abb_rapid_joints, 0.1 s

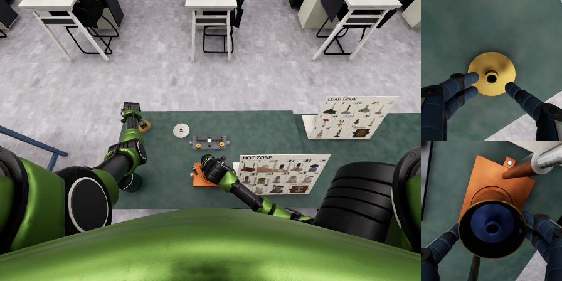R joints -52 -20 113 -19 -57 -150, 301 7 117, 0 -1 -100, -89 -45 0, 78, tips 0 -48 145, 12 47 147, -12 47 147. L joints 20 29 43 -23 -36 -144, 630 454 52, 0 0 -100, 74 67 0, 37, tips 0 28 145, 12 -26 146, -12 -27 147. Torso joints 805. Base. Head 0 66. Camera 93 1 968, 41 0 -91, 0 -100 0
T_ROB_R: MoveAbsJ [-51.9,-19.9,112.7,-19.4,-57.3,-150.0], vmax, fine, tool0;
T_ROB_R: g_MoveTo 78.4;
T_ROB_R: Set_thumb [0.0,-48.1,145.4];
T_ROB_R: Set_index [11.5,47.5,146.5];
T_ROB_R: Set_middle [-11.5,47.5,146.5];
T_ROB_L: MoveAbsJ [20.4,28.9,43.2,-23.5,-36.4,-143.9], vmax, fine, tool0;
T_ROB_L: g_MoveTo 37.3;
T_ROB_L: Set_thumb [0.0,27.7,145.1];
T_ROB_L: Set_index [11.5,-26.4,146.1];
T_ROB_L: Set_middle [-11.5,-26.9,146.5];
Set_torso [805.3];
Set_base [0.0,0.0,0.0];
Set_head [-0.1,65.8];

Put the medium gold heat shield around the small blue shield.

T_ROB_R: MoveAbsJ [-51.9,-19.8,112.2,-19.4,-57.0,-149.8], vmax, fine, tool0;
T_ROB_R: g_MoveTo 63.5;
T_ROB_R: Set_thumb [0.0,-26.4,143.5];
T_ROB_R: Set_index [11.5,29.1,145.4];
T_ROB_R: Set_middle [-11.5,29.2,145.4];
T_ROB_L: MoveAbsJ [20.4,29.1,43.0,-23.5,-36.3,-143.8], vmax, fine, tool0;
T_ROB_L: g_MoveTo 36.8;
T_ROB_L: Set_thumb [0.0,27.1,145.0];
T_ROB_L: Set_index [11.5,-26.5,146.0];
T_ROB_L: Set_middle [-11.5,-26.4,146.5];
Set_base [0.1,0.2,0.0];
